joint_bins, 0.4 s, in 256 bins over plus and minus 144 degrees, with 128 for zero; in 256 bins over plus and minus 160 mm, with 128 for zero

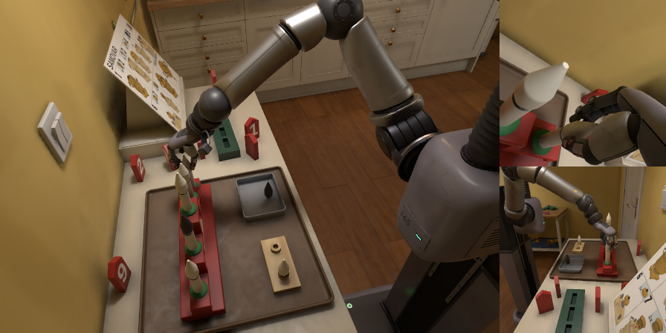R joints 157 28 0 102 -72 -30 63, 543 -304 139, 0 0 -100, 91 -43 0, 14, tips 13 25 104, 20 52 105, 5 53 105, -9 36 47. Torso joints 689. Base. Camera 471 297 666, -10 -72 -68, -98 20 -6

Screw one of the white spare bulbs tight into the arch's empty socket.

125 121 128 125 133 121 142 2 128 127 128 128 129 128 128 129 128 128 128 128 128 128 128 128
